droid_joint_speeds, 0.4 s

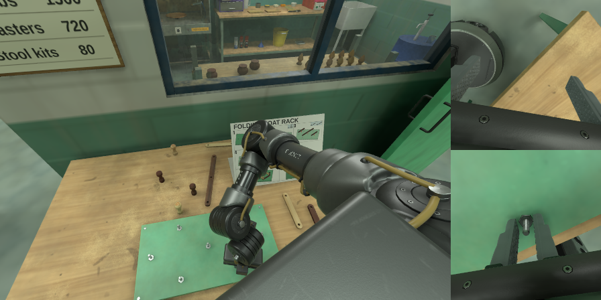R joints 65 16 -127 128 -67 -46 59, 234 -174 37, 0 0 -100, -63 -78 0, 20. L joints 93 74 -122 125 -65 -15 -125, 331 450 163, 0 0 -100, 99 13 0, 110. Torso joints 891. Base. Camera 119 -42 767, 59 -36 -72, -52 -85 0

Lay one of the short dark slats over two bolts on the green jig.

[0.13, -0.03, -0.05, 0.20, -0.08, 0.03, 0.22, 0.60, 0.00, 0.00, 0.00, 0.00, 0.00, 0.00, 0.00, 0.00, 0.000, 0.000, 0.000, 0.000]
